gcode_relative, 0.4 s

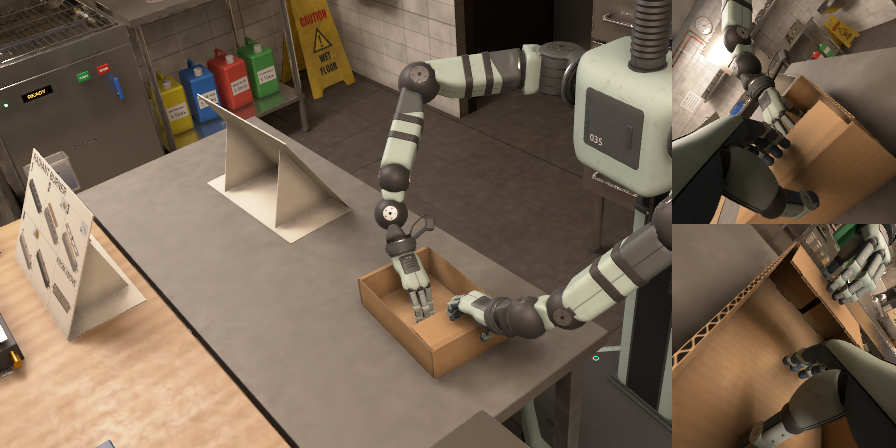R 516 -115 14, 1 1 -100, 18 98 1, 81, tips 12 -11 103, 17 87 105, 3 90 105, -11 90 103. L 503 54 76, 4 -35 -94, -11 93 -35, 52, tips 13 -8 105, 18 -73 105, 3 -72 105, -10 -71 102. Base. Camera 1104 931 1090, -31 -76 -58, -87 46 -14

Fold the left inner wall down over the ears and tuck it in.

T1 G91 G1 X-0.1 Y-0.4 Z0.0
T2 G91 G1 X-0.4 Y6.4 Z-23.0 A16.2 B1.7 C0.4 S49.8
T2 M100 (index) 0.2 1.4 0.0
T2 M100 (middle) 0.9 1.1 -0.2
